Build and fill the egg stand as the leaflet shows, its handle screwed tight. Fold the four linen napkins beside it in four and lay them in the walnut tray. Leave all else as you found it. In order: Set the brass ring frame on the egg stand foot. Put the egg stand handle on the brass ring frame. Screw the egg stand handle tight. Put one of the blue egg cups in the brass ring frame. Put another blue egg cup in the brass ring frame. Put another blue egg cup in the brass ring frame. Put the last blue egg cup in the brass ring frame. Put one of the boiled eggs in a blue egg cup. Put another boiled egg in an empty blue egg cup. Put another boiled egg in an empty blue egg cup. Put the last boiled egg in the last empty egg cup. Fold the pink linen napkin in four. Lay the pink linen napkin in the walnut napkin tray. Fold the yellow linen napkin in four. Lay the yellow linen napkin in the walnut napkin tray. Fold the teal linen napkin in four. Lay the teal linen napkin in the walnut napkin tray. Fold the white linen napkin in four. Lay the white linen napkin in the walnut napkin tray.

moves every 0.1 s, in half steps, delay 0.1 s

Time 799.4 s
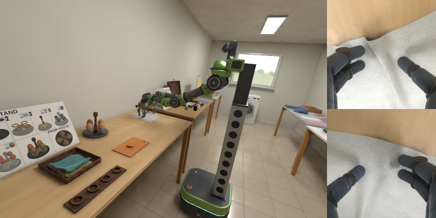C515 R482635692499600500600501492046t500468646i512531646m488531646e583574664 L459635645500600500431500572046t500532645i512469647m488469647e543573585

R504492501 L507494497
L508496496
R503494499 L508494496
R503494499 L508494496
R503492499500498500500 L508494496
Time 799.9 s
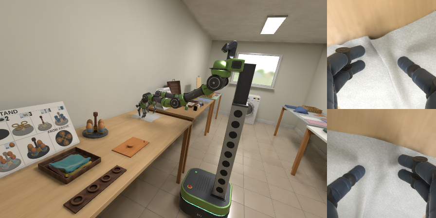C515 R482634692499600500600501492046t500468646i512531646m488531646e583574665 L460634645500600500431500572046t500532645i512469647m488469647e544575584

hold
R504494498 L507494497
R506494499
L507496497
hold
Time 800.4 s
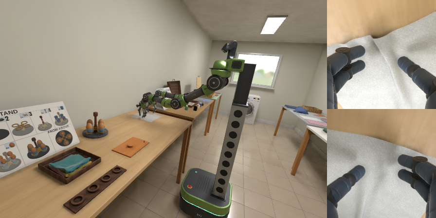C515 R482633692499600500600501493046t500468646i512531646m488531646e583574665 L461633645500600500431500572046t500532645i512469647m488469647e545576584

L504496498
hold
hold
R503500499 L504500498
R503504499 L504504498
R503510499 L504510498
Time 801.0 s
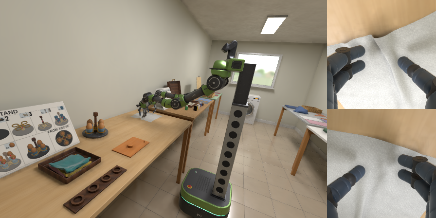C515 R482633692500600500600500493046t500468646i512531646m488531646e583574665 L461633644500600500431500572046t500532645i512469647m488469647e545577584

R503514499 L503514499
R503514499 L503514499
R503512499 L503514499
R504510498501498503500 L503512499
R504510498 L501510498
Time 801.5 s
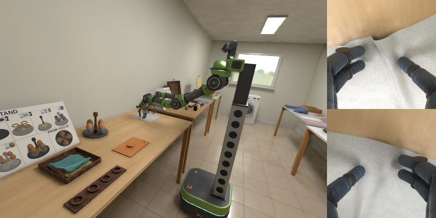C515 R482636692500600500600500493046t500468646i512531646m488531646e583573665 L461637644500600500431501572046t500532645i512469647m488469647e546577584

R504510498 L502508497
R503506499500500500500 L502506497
R503506499 L504504498
L503504499
hold
